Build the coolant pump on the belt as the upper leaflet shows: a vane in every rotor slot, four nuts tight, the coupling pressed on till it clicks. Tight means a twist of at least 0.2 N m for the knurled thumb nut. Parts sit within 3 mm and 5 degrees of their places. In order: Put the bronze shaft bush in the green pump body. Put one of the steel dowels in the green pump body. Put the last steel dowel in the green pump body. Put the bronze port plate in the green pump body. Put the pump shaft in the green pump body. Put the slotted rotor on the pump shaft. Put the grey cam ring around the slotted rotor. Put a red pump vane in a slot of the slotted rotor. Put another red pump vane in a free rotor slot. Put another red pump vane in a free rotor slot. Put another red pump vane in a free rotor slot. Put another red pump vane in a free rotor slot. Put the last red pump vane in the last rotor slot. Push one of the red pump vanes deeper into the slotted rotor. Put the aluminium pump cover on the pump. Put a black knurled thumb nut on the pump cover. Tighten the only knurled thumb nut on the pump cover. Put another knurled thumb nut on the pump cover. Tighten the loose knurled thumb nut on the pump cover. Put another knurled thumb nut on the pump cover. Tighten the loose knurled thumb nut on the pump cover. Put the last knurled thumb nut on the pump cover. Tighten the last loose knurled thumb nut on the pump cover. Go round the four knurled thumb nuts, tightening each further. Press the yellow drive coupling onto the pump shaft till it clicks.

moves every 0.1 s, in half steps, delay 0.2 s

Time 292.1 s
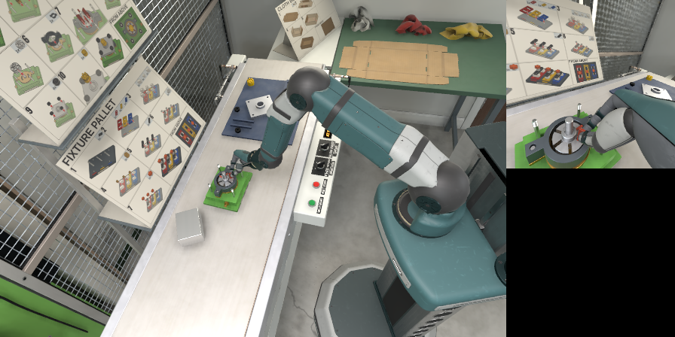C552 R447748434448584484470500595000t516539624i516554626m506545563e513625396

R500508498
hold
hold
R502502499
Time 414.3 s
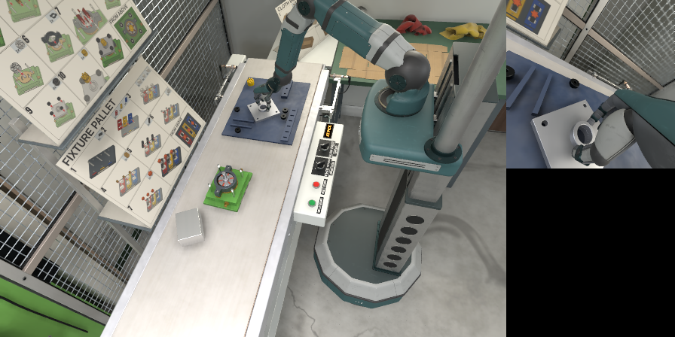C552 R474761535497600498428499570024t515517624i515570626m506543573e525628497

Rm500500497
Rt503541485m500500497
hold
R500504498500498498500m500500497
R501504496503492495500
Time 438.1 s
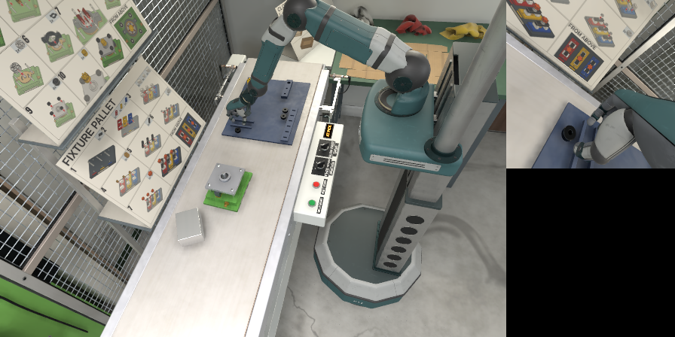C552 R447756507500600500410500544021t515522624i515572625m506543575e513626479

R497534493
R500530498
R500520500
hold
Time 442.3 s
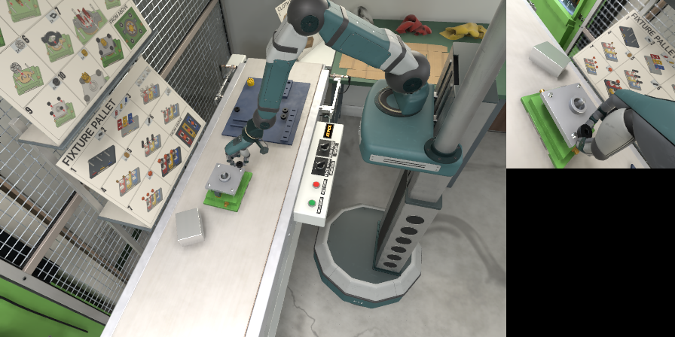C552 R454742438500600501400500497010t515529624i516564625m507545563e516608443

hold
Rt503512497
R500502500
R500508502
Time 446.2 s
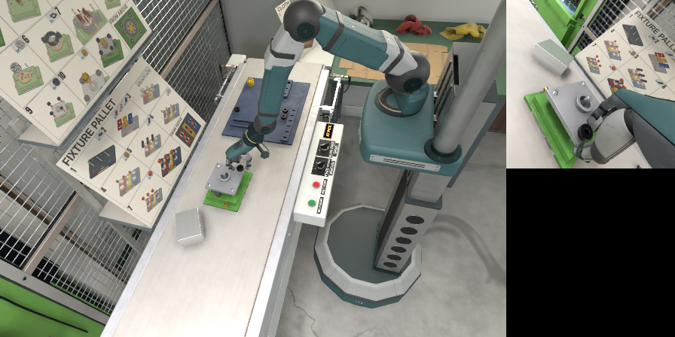C552 R454746437498600500400498497023t515520625i516574625m507543574e514611442

R524500522500504502500
R529500533500508500500
R535502533500508498500i500496500
R539502526500506500500
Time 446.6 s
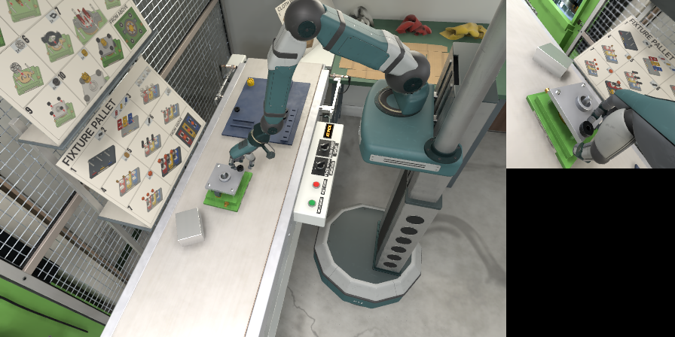C552 R457745438494600500400494498025t515520625i516577626m507543574e514610443

R532500512i500493499
R519500496500500500500i500498500
R506500481500496498500i499500500
R497500470500492498500i500502500
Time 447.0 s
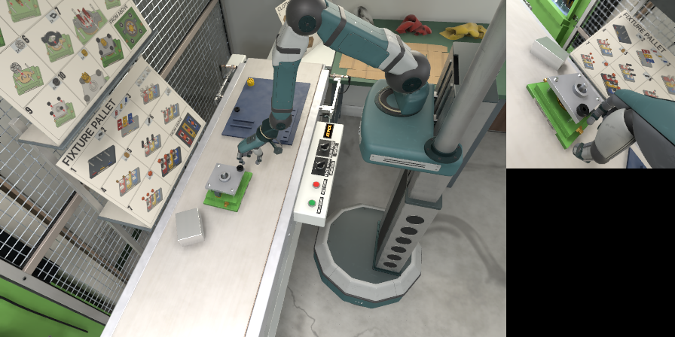C552 R465745443494600500400494502023t515520625i515572625m507543574e515608446

R484500463500490500500i500501500
R473500459500490500500
R464500461500492500500i500507501
R458502470500494500500i500512502
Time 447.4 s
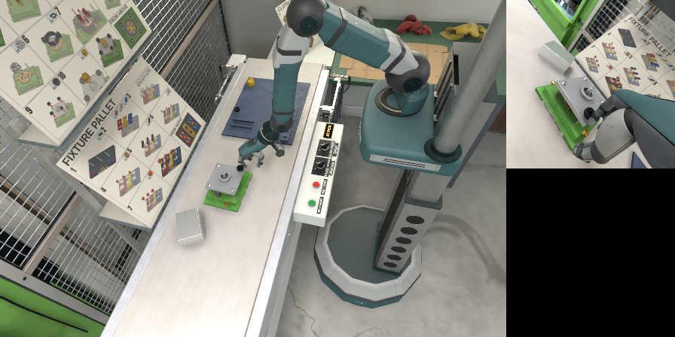C552 R464745439495600500400495498020t515520625i515568624m507543574e515608443

R462502487i499515502
R476502505500502500500i499506501
R494498519500504502500i500499500
R505498530500508502500
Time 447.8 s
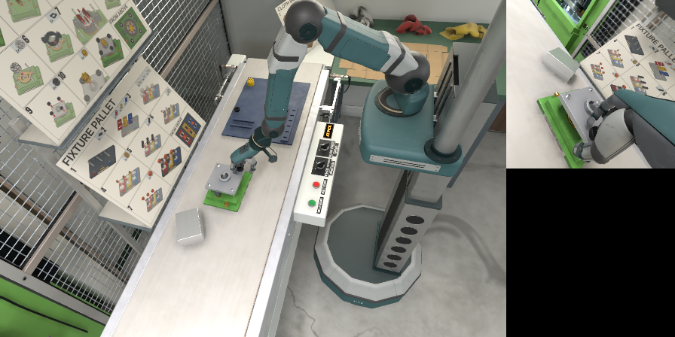C552 R457745433495600500400495494024t515520625i515576626m507543574e514610440

R516500537500508500500
R525502541500508500500
R535502537500508500500i500496500
R539500528500506498500i500493499
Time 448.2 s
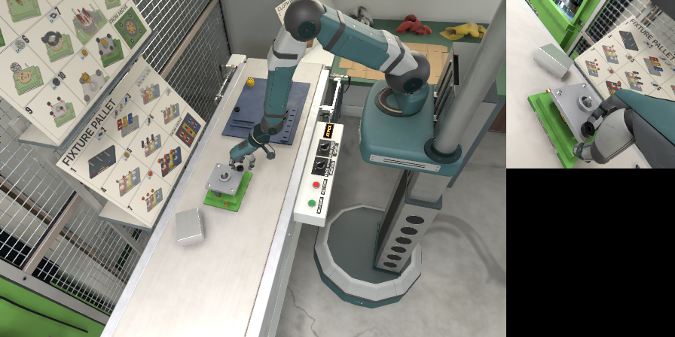C552 R458745439494600500400494499026t515520625i516579626m507543574e514609444

R532500512i500493499
R521500497500500500500i500498500
R508500481500496500500
R497500470500492500500i500501500
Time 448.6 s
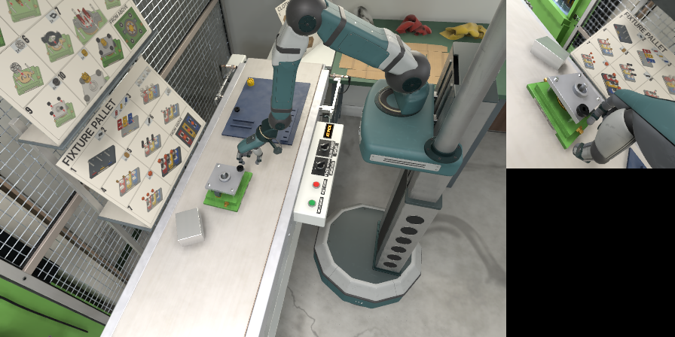C552 R465745443495600500400495502023t515520625i515572625m507543574e515608446

R484500463500490500500
R472500461500490500500i500502500
R464500463500492500500i500507501
R458502470500494500500i499512502
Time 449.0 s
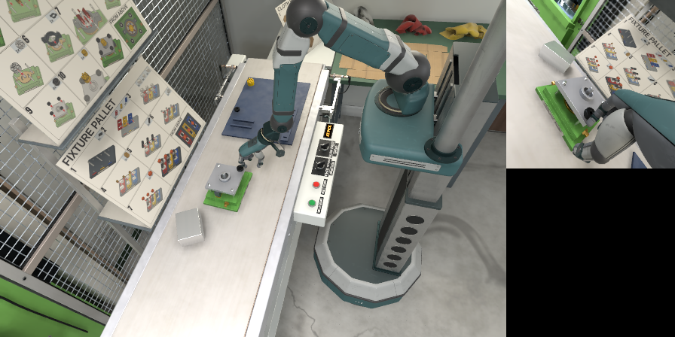C552 R464745439495600500400495498020t515520625i515567624m507543574e515608443

R462502487i499516503
R476502505500502500500
R494500519500506500500i500500499
R505498530500508500500i500497499
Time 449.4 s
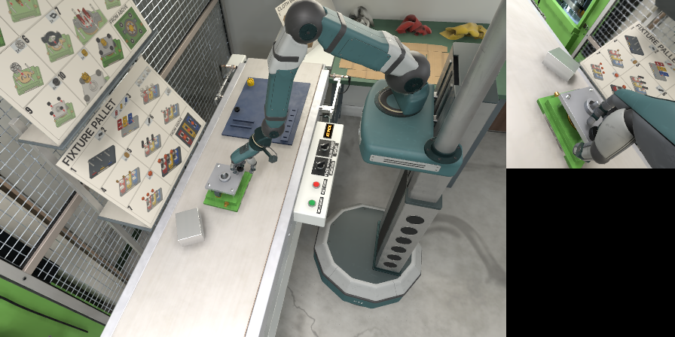C552 R457746433495600500400495494024t515520625i515576626m507543574e514610440

R516498537500508500500
R526500539500508500500i500498500
R535502537500508500500
R539502528500506500500i500493500
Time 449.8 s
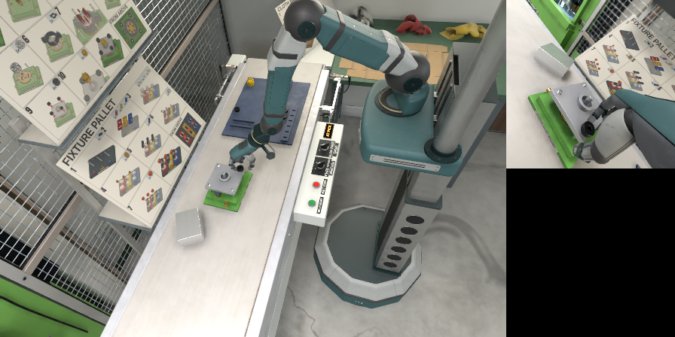C552 R457745438495600500400495498025t515520625i515577625m507543574e514610443

R532500512i500493500
R521500497i500498500
R508500481500496500500i500501500
R497500470500492500500
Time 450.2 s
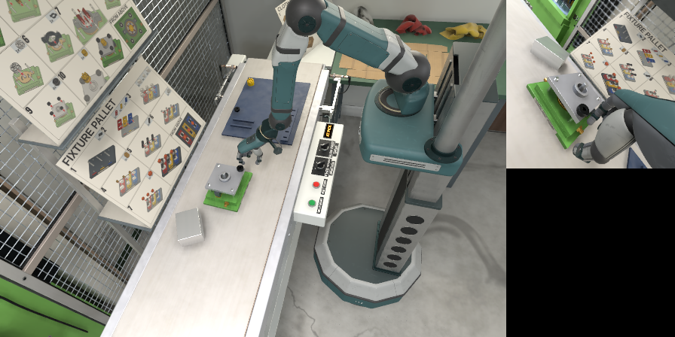C552 R464745443495600500400495502023t515520625i515572626m507543574e515608446

R484500463500490500500i500501500
R473500459500490500500
R464502461500492500500i500506501
R458502470500494500500i500512502
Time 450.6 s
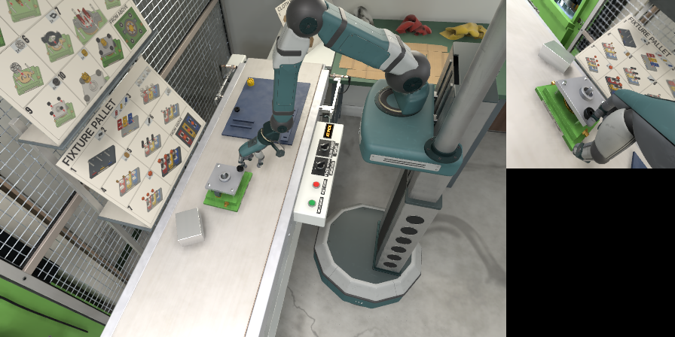C552 R464745438495600500400495497019t515520625i515566624m507543574e515609442

R462502487i499516503
R478502505500502500500i499506501
R494500519500504500500i500499500
R505498530500506500500i500497499
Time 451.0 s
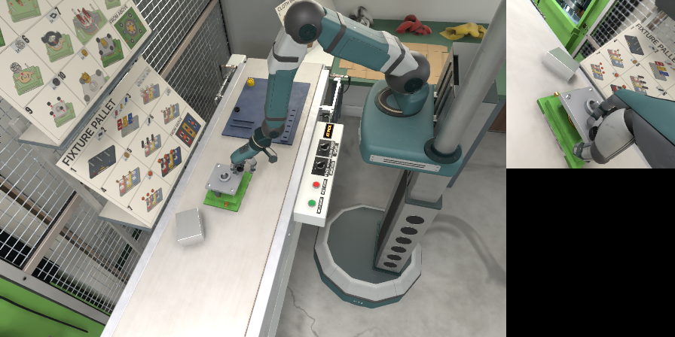C552 R457746433495600500400495494024t515520625i515575626m507543574e514610440

R514498536500508500500
R525500541500510500500
R535502537500508500500i500496500
R539502528500506500500i500493500
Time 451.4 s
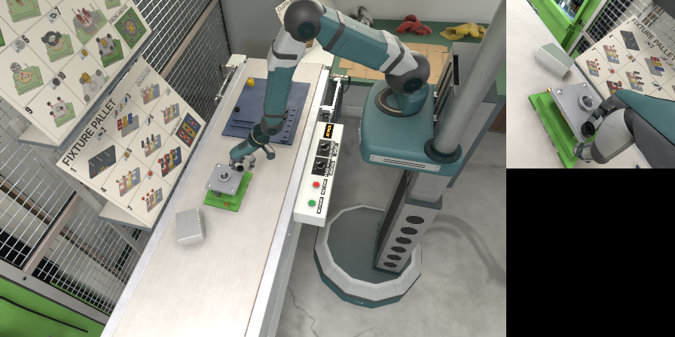C552 R458745439495600500400495499026t515520625i515578626m507543574e514610444

R532500512i500493500
R521500497500500500500i500498500
R508500481500496500500i500501500
R497500470500492500500
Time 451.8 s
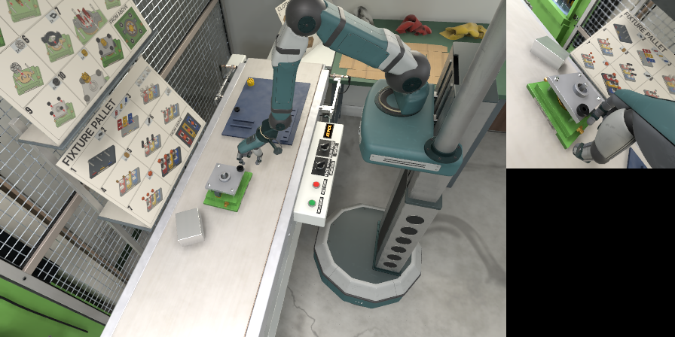C552 R465746443495600500400495502023t515520625i515572626m507543574e515609446

R484500463500490500500
R473500459500490500500
R462500462500492500500i500507501
R458502470500494500500i500512502
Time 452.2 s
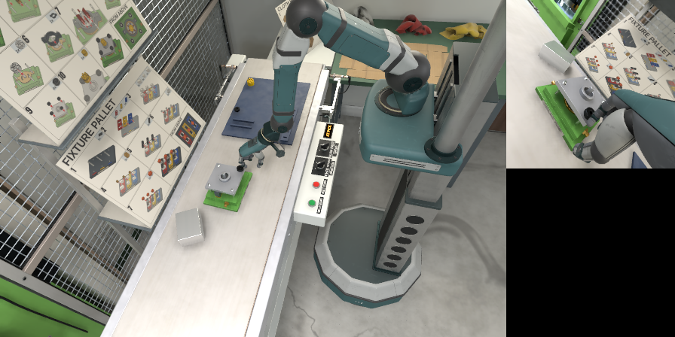C552 R464746439495600500400495498020t515520625i515567625m507543574e515609443

R467502484i499516502
R487502495
Ri499500500
Ri500497500
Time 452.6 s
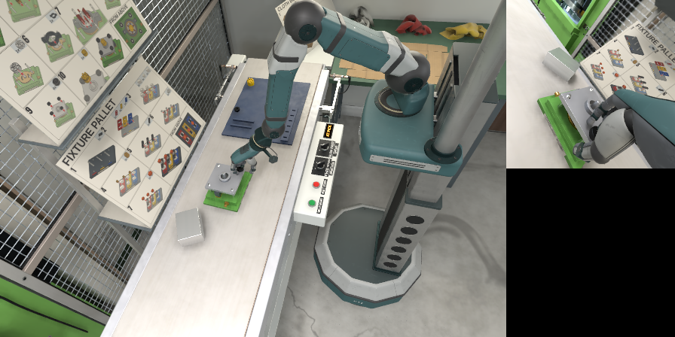C552 R457746433495600500400495494024t515520625i515576626m507543574e514610440

hold
hold
R494500507500502500500i500499500
R491500514500504500500
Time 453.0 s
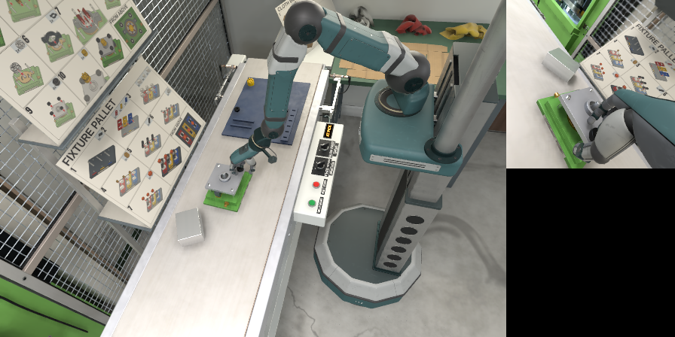C552 R457746432495600500400494494024t515520625i515575626m507543574e514610440

R496500526500506500500
R508500535500508500500
R522500540500508500500
R530500540500508500500
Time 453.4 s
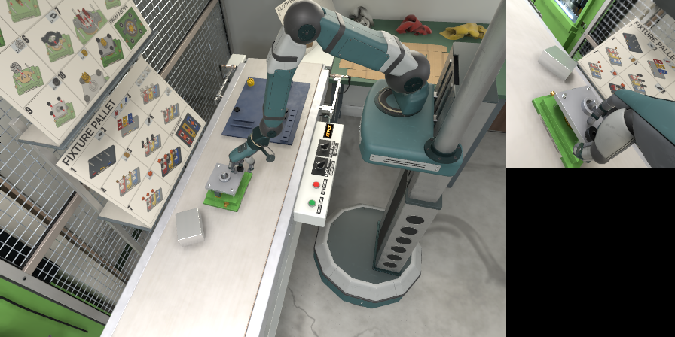C552 R456746436495600500400495497023t515520625i515574626m507543574e514610442

R535500533500506500500i500494499
R538502523500504498500i500492499
R529500507
R516500491500498500500i500499500
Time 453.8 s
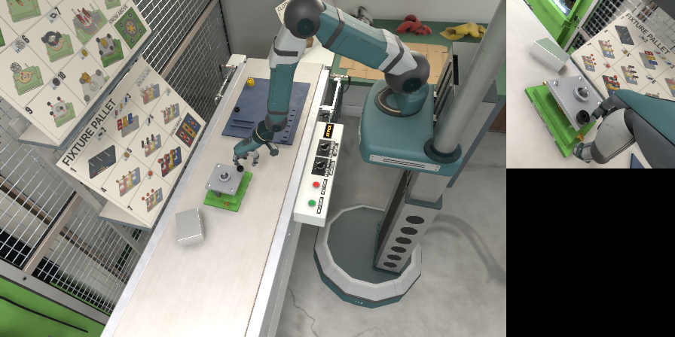C552 R462746443494600500400494502024t515520625i515574625m507543574e515609446

R503500476500494500500i500501500
R491500467500492500500
R478500460500492500500
R469500458500490500500
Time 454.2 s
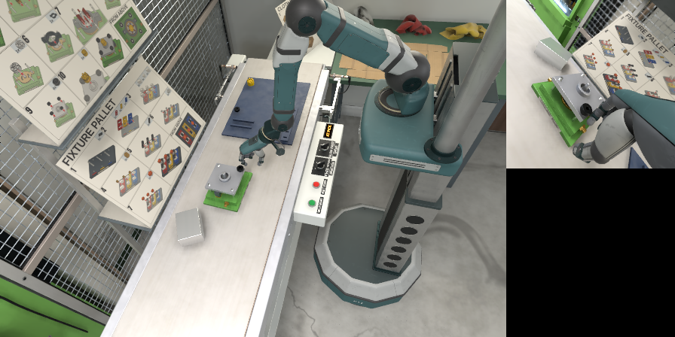C552 R465746441495600500400495500023t515520625i515572625m507543574e515609445

R461502464500492500500i500509502
R458502476i499514503
R466502494i499515502
R481500510500502500500i500504500
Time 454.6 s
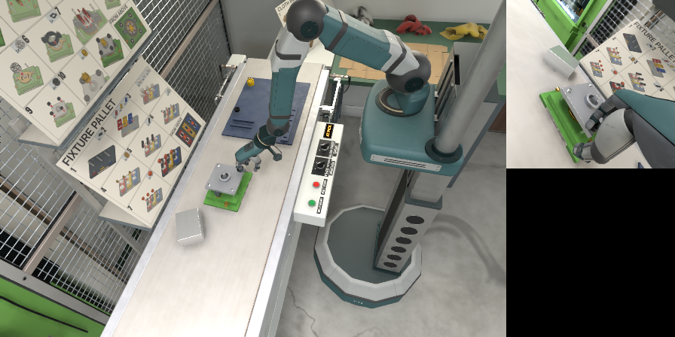C552 R460746433495600500400495494020t515520625i516568625m507543574e514610440

R498500524500506500500i500498500
R509500533500508500500i500496500
R520500539500508500500
R530500540500508500500
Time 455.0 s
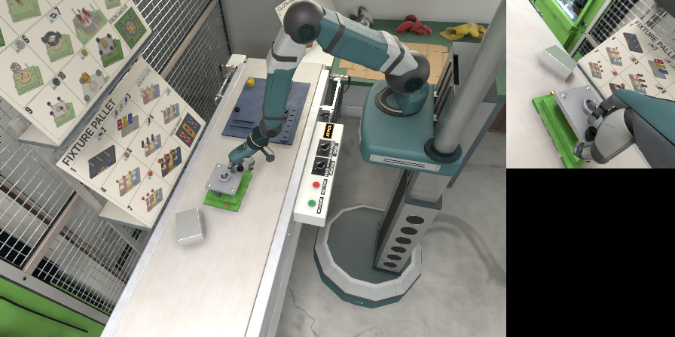C552 R456746435495600500400495496025t515520625i515576626m507543574e513611441

R537500533500508500500i500495499
R538500521i500493499
R527500506
R516502491500498500500i500499500
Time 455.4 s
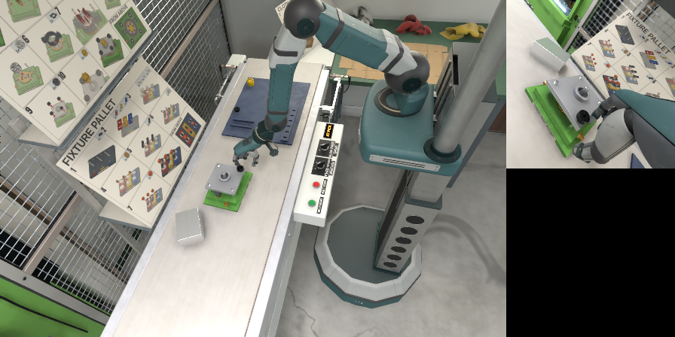C552 R462746443495600500400495502024t515520625i515574626m507543574e515609446

R503500476500494500500i500501500
R491500467500492500500
R480500462500490500500
R469500458500490500500
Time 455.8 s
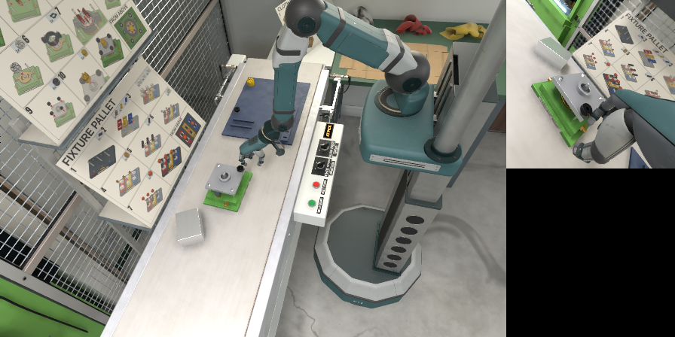C552 R465746440495600500400495500023t515520625i515572625m507543574e515609444

R459500464500492500500i500509502
R458502476i499514503
R468502495i499515502
R483500510500502500500i500504500
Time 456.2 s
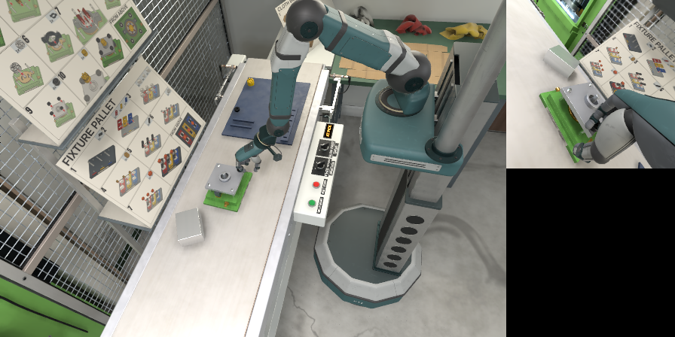C552 R461746434495600500400495495018t515520625i516564624m507543574e514610441

R497498524500506500500i500498500
R509498533500508500500i500496500
R520500538500508500500
R530500540500508500500i500498499
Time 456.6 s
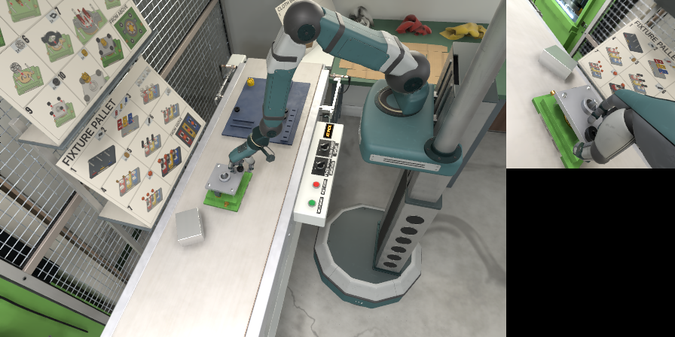C552 R456746436495600500400495497024t515520625i515575626m507543574e514611442

R537500533500508500500i500495499
R538500523i500492499
R527500506
R516502491500498500500i500499500
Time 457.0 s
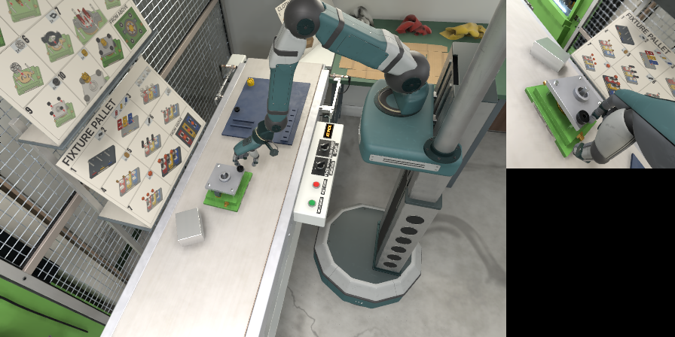C552 R462746443495600500400495502024t515520625i515574625m507543574e515609446

R503502476500494500500i500501500
R491500467500492500500
R480500462500490500500
R469500458500490500500i501504501
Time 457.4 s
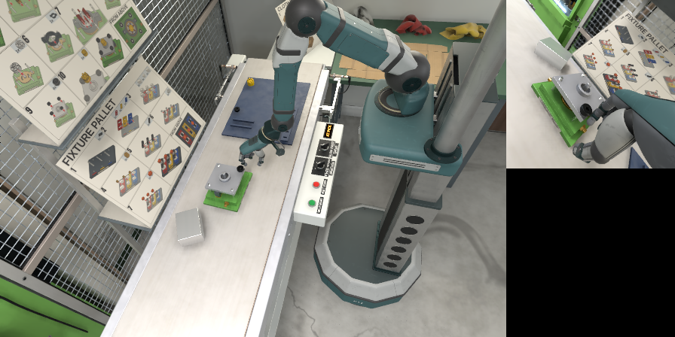C552 R465746440495600500400495500022t515520625i515572625m507543574e515609444

R460500462500492500500i500509502
R458502476i499514503
R468500497i499514502
R483498510500502500500i500503500
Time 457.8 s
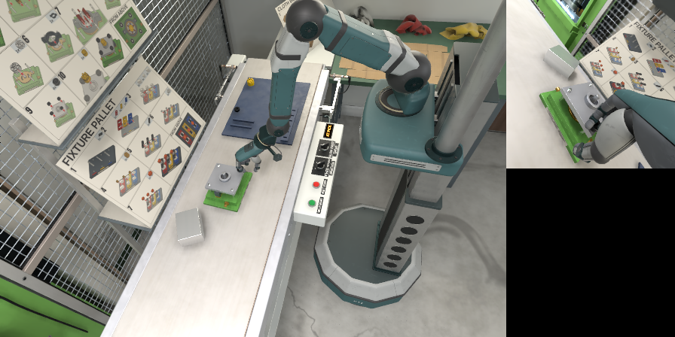C552 R459746433494600500400494494021t515520625i516570625m507543574e514610440

R499498522500506500500i500498499
R509500533500508500500i500496499
R520500539500508500500
R530500540500508500500
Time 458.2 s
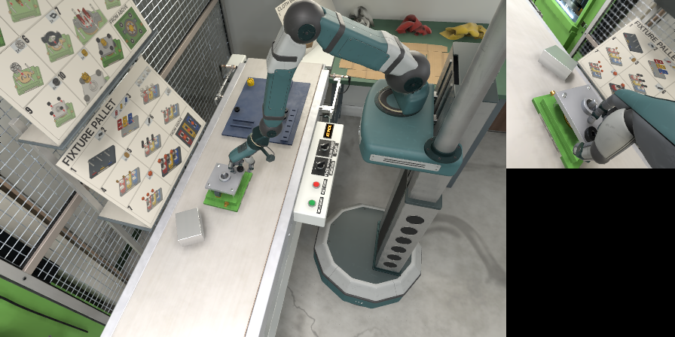C552 R457746436495600500400495497024t515520625i515575626m507543574e514611442

R537500533500508500500i500495500
R538500521i500493500
R528500504
R516502491500498500500i500499500
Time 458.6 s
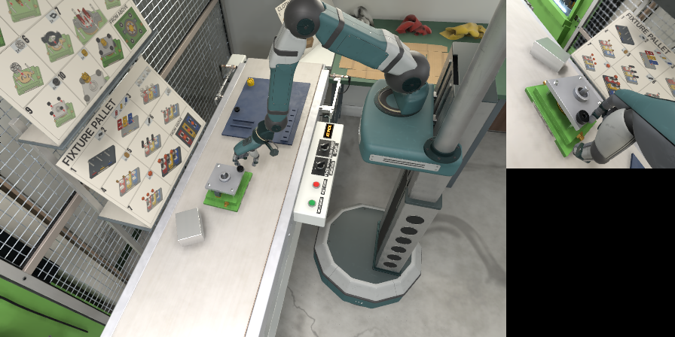C552 R462746443495600500400495502024t515520625i515574626m507543574e515609446

R503502478500494500500i500501500
R491500467500492500500
R478500460500490500500
R469500458500490500500
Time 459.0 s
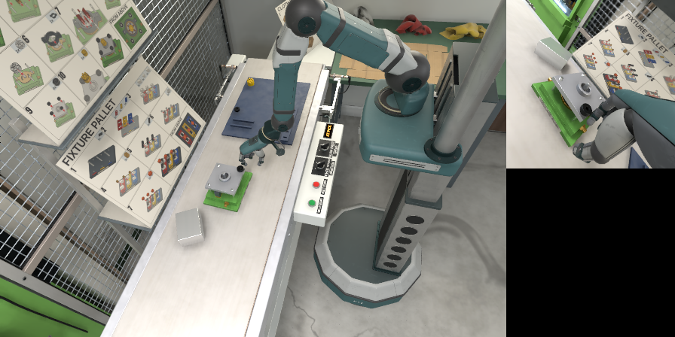C552 R465746440495600500400495500023t515520625i515573626m507543574e515609444

R461500464i500509501
R459502474500496500500i500514502
R464500494i499516502
R481500510500502500500i500505501
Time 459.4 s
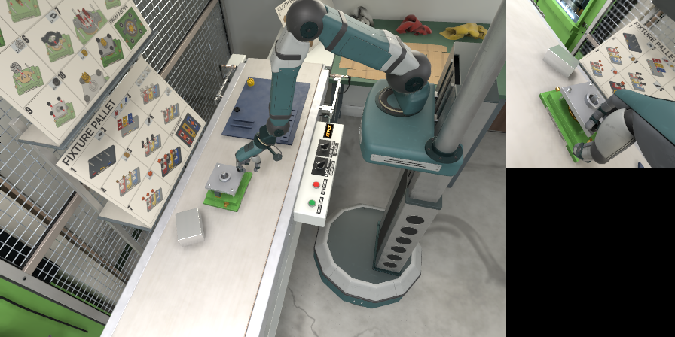C552 R459746433495600500400495494020t515520625i516567625m507543574e514610440

R498498524500506500500i500499500
R509500533500508500500i500496500
R520500538500508500500
R530500540500508500500
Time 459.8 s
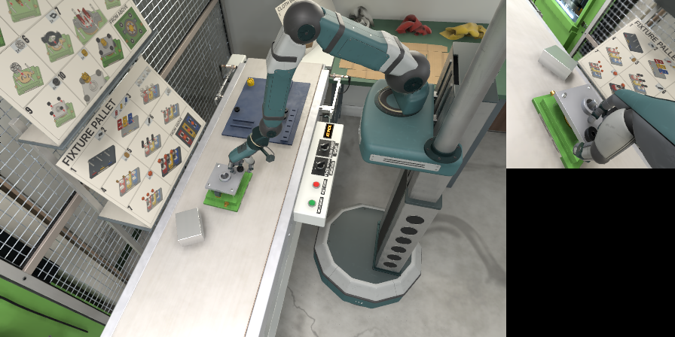C552 R456746435495600500400495496025t515520625i515577626m507543574e513611441

R537500533500508500500i500495499
R538500523500506500500i500493499
R522500511i500496499
Ri500499500
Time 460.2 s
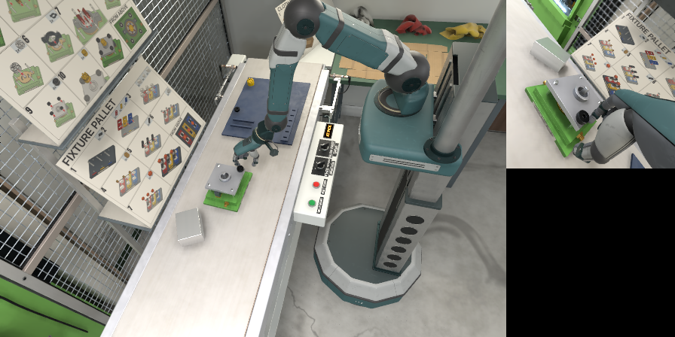C552 R462746443495600500400495502024t515520625i515574626m507543574e515609446

Ri500501500
hold
R502498500
R500488500
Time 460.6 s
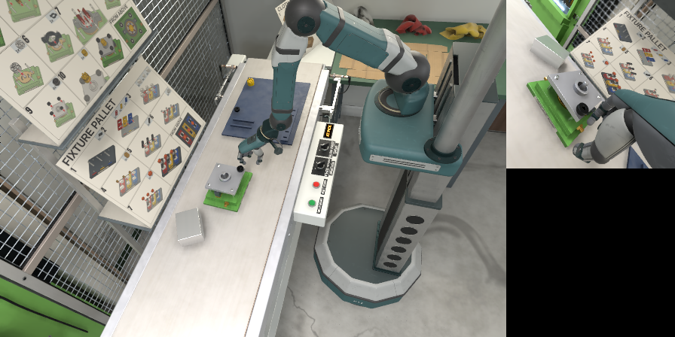C552 R464746444495600500400495503023t515520625i515573625m507543574e515609446

R499476504
R497468522500504500500
R494468544500510500500
R485476574500518498500
